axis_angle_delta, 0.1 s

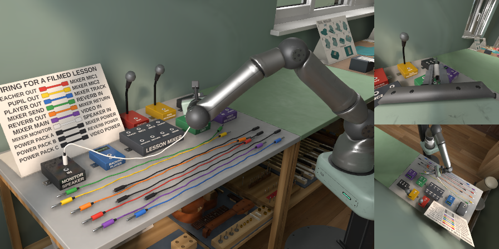R 548 -288 178, -34 -94 -7, -92 32 23, 13. Base. Camera 994 938 687, -28 -86 -43, -95 30 3

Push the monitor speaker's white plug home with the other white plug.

position: 3.3 0.9 1.8; rotation: -0.33 0.61 0.72 9.7; gripper: 0.0
base: 0.0 0.0 0.0
